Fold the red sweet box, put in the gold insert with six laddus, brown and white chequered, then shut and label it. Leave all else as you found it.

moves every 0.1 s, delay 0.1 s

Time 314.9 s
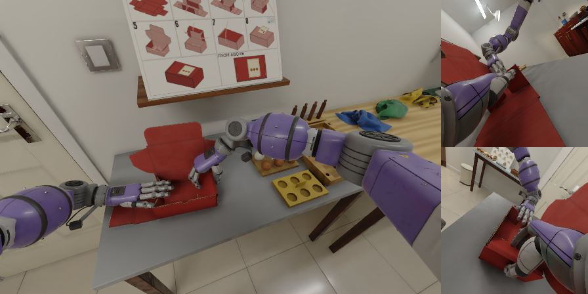C542 R484619336501600495402500481043t515518625i524575625m506578626r490540566e566558305 L435635323552585512417553484029t555396575i526357597m505346602r482354597e398566259 E485542

R501503502501499491500t500508499i500497500m500496499r500500499
R502504502r500500498 Lt500500499
R504505502500500498500t500508499m500495499
Rt500506499i500495499m500495499r500501498 Li504506506r496510510
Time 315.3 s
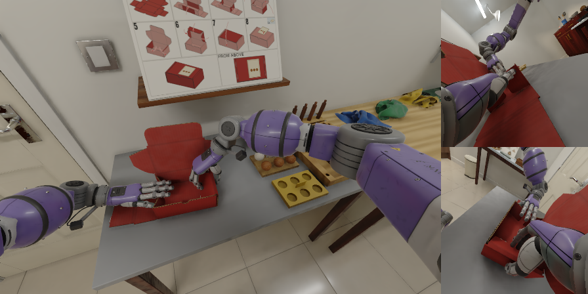C542 R485621337511599496402510481037t515523624i524573626m507576625r490540565e562555307 L435636323552585512417553484029t555396574i527357597m505346602r482354597e399567259 E485542

R502501501i499494499
R502501501i499494499m500495499 Lt498499500
R503501502t500503499r500500499 Lt499500500r496510510
R503500502499500502500i500495499 Lt500501500
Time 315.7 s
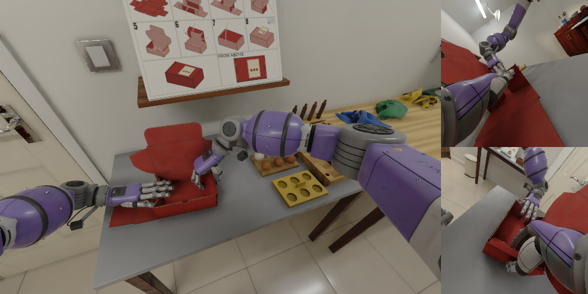C542 R486621337511599497402510481030t515526624i523571625m507573625r490541564e563555307 L435636323552585512417553484029t555396574i527357597m505346602r482355597e399567259 E485542

R502500502499500503500t500503500i500496500 Lt501501500r497510510
Lt502501500i504506507
R501501501500501501500t500502500m499497500 Lt505502500
Rt500503500i500495499m499497500 Lt498500500
